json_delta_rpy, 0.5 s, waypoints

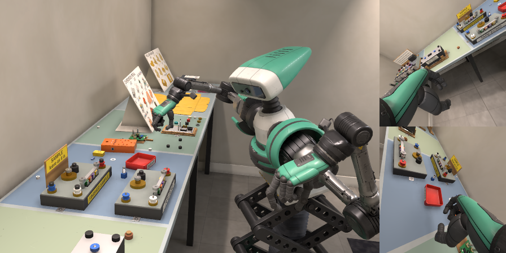R 479 -267 112, 2 1 -100, 88 47 2, 14, tips 17 26 106, 17 67 107, 6 43 74, -10 40 66, -21 39 60. L 291 550 225, 1 0 -100, -98 17 -1, 32, tips 15 -23 124, 24 -70 126, 6 -70 125, -10 -41 66, -21 -39 60. Base. Camera 673 1244 663, -19 -93 -33, -98 19 5

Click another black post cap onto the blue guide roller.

{"right": {"position": {"x": -34.5, "y": -89.2, "z": -58.6}, "rotation": {"roll": -0.1, "pitch": 0.5, "yaw": -0.4}, "thumb": {"thumb_x": -0.1, "thumb_y": -1.0, "thumb_z": -0.5}, "index": {"index_x": 0.0, "index_y": 0.4, "index_z": 0.1}, "middle": {"middle_x": -0.1, "middle_y": 0.0, "middle_z": -0.4}, "ring": {"ring_x": -0.1, "ring_y": -0.3, "ring_z": -0.5}, "little": {"little_x": 0.3, "little_y": 0.0, "little_z": 0.2}}, "left": {"position": {"x": 0.1, "y": 0.0, "z": 0.0}, "rotation": {"roll": 0.2, "pitch": 0.0, "yaw": -0.3}, "thumb": {"thumb_x": -0.5, "thumb_y": 0.2, "thumb_z": 0.0}, "index": {"index_x": -0.9, "index_y": -0.8, "index_z": 0.0}, "middle": {"middle_x": 0.0, "middle_y": 0.2, "middle_z": 0.1}, "ring": {"ring_x": 0.0, "ring_y": 0.0, "ring_z": 0.1}, "little": {"little_x": 0.6, "little_y": 0.1, "little_z": -0.8}}, "base": {"forward": 0.1, "left": 0.3, "turn_left": 0.0}}
